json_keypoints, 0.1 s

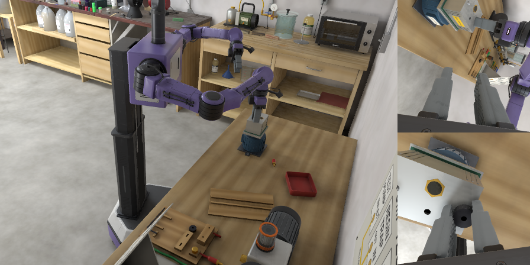R 531 -53 194, 0 0 -100, 24 -97 1, 23. L 415 200 330, 19 -80 -57, 15 -55 82, 30. Base. Camera 451 -1417 934, -11 84 -53, 98 17 6
{"right": {"points": [530.8, -52.2, 313.9, 526.1, -31.9, 193.8, 536.5, -73.7, 194.1]}, "left": {"points": [392.7, 295.9, 399.4, 419.2, 186.4, 351.0, 411.7, 214.3, 309.9]}, "base": [0.0, 0.0, 0.000]}

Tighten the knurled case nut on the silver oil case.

{"right": {"points": [528.9, -51.6, 313.8, 536.4, -34.4, 193.8, 523.0, -69.0, 193.8]}, "left": {"points": [392.1, 296.0, 399.8, 418.7, 186.6, 351.4, 411.3, 214.4, 310.4]}}
